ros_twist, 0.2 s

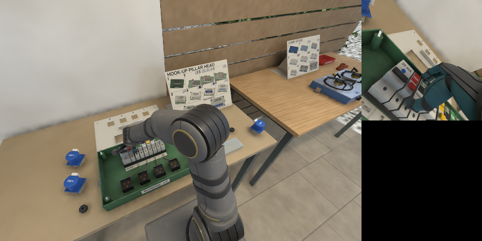R 493 141 71, 0 -1 -100, 100 0 0, 41, tips 13 8 105, 18 62 106, 4 62 106. Base. Camera 14 124 663, 64 -30 -70, -43 -90 0

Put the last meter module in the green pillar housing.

twist: {linear: {x: -0.002, y: -0.001, z: 0.009}, angular: {x: 0.00, y: 0.00, z: 0.00}}
gripper: {position: 0.043}
thumb: {thumb_x: 0.000, thumb_y: -0.019, thumb_z: 0.000}
index: {index_x: -0.001, index_y: 0.015, index_z: 0.000}
middle: {middle_x: 0.000, middle_y: 0.008, middle_z: 0.000}
cmd_vel: {linear: {x: 0.000, y: 0.000}, angular: {z: 0.00}}
